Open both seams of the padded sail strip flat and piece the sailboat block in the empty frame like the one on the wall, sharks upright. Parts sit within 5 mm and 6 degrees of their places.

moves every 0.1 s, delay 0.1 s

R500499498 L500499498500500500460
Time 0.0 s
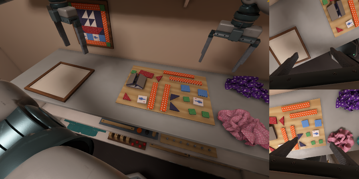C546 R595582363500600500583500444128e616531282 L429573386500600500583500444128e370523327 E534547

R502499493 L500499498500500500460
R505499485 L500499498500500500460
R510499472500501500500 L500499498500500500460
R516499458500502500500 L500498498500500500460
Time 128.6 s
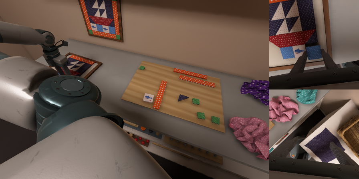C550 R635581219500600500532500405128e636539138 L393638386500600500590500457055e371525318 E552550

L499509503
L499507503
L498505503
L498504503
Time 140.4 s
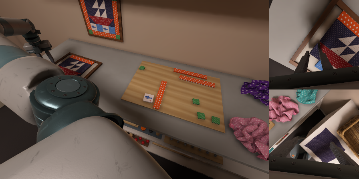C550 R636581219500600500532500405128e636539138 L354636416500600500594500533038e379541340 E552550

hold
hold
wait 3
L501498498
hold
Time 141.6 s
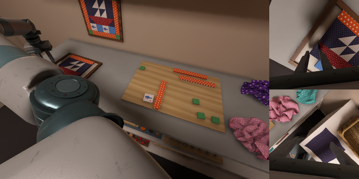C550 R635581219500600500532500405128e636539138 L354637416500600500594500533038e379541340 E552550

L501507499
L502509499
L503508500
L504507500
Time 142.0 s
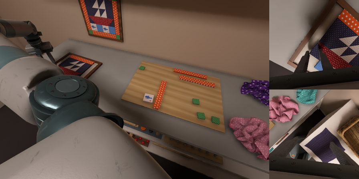C550 R635581219500600500532500405128e636539138 L355639416500600500594500533038e379543340 E552550

L504505500
L504504500
L503502500
hold
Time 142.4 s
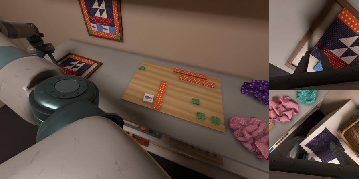C550 R635581219500600500532500405128e636539138 L356642417500600500594500533038e379543341 E552550

L501500499500499500510
L500499499500499500509
hold
hold
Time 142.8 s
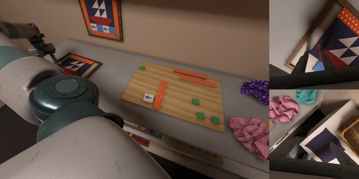C550 R635581219500600500532500405128e636539138 L356642417500600500594500534047e380543341 E552550

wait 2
L502490499
L507481498
L523475497500499500500
L542475496500497500500
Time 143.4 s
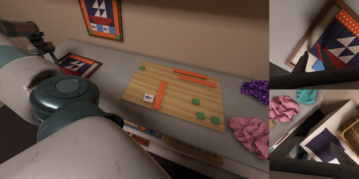C550 R636581219500600500532500405128e636539137 L358638417500600500594500534047e379542340 E552550

L563480496500495500500
L575485496500493500503
L582492495500493500500
L583496495500492499500
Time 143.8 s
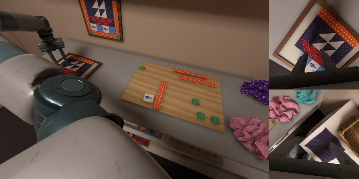C550 R636581219500600500532500405128e636539138 L379632416499600500592501540050e379533337 E552550

L583499494500492499500
L584499495500492499500
L584499494500492499500
L584499494500492499500e514509522
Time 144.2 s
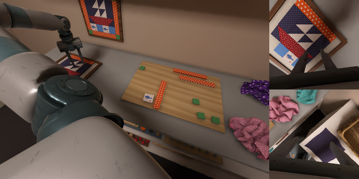C550 R635581219500600500532500405128e636539138 L408632414499600500588501548050e382529340 E552550

L584499494500491499500
L584499495500491499500
L583499495500491499500
L583500495500492499500
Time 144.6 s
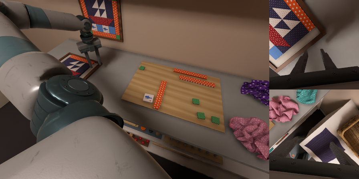C550 R635581219500600500532500405128e636539138 L437632413499600500582501557050e387533349 E552550

L583500495500492499500
L583499495500492499500
L583499495500492500500
L583499495500492500500
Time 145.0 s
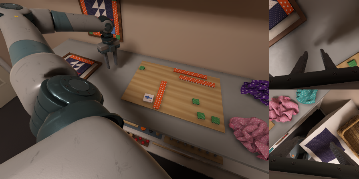C550 R635581219500600500532500405128e636539138 L470632411499600500575501566050e401546364 E552550

L584499494500492500500
L584499495501491499500
L584499495501491499500e565540531
L583499495501492499500e571535528
